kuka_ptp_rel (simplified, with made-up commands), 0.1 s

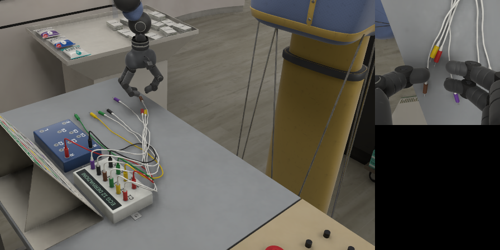R joints 59 74 -90 128 -71 -25 164, 444 -421 83, 0 0 -100, 92 -40 0, 22, tips 0 -23 159, 15 21 160, -15 21 160. Torso joints 927. Base. Camera 1382 606 836, -64 -55 -54, -67 75 3

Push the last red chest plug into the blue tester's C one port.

PTP_REL {A1 -0.80, A2 -0.96, A3 -0.21, A4 -1.11, A5 0.83, A6 -0.67, A7 -0.45}
GRIP(22.2)
